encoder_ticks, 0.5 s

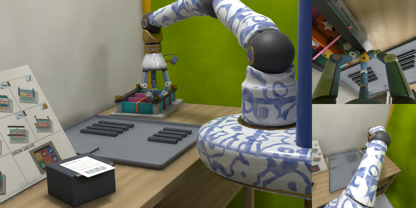R joints 52 66 40 52 -35 76 -143, 554 -343 887, -5 7 -100, -53 84 9, 21, tips 0 -19 146, 17 9 146, -16 9 146. Torso joints 537. Base. Camera -246 1245 1286, 44 -87 -24, -90 -44 -4
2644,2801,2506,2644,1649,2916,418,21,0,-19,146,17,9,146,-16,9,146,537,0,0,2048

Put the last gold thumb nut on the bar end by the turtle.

2645,2802,2505,2648,1648,2912,420,30,0,-24,146,20,11,147,-20,11,147,537,0,0,2048
